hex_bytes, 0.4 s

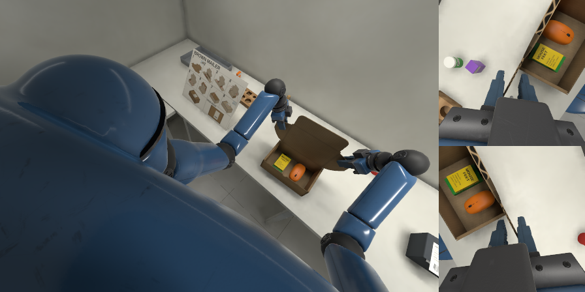R 518 644 293, -10 90 42, 86 -13 50, 21. L 302 645 487, 43 90 -5, -40 14 -91, 27. Base. Camera 841, 0 87 50, 100 0 0

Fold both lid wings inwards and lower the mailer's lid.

7FD7FB81180A7FB805FF280380580E7F47FF7FAFFF800800800
